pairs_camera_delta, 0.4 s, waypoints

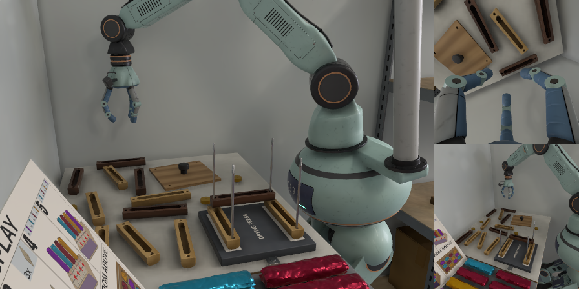R -273 -84 1136, 1 96 30, -75 -19 64, 56, tips 0 -36 147, 31 18 147, -31 18 147. Base. Camera 444, 0 -95 -31

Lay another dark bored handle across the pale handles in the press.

position x=-27 y=+61 z=+64 rotation rx=+0.7 ry=+25.6 rz=+8.3 grip=+1 thumb thumb_x=+0 thumb_y=-1 thumb_z=+0 index index_x=+1 index_y=+0 index_z=+0 middle middle_x=+0 middle_y=+0 middle_z=+0 | base forward=+0 left=+0 turn_left=+0.0
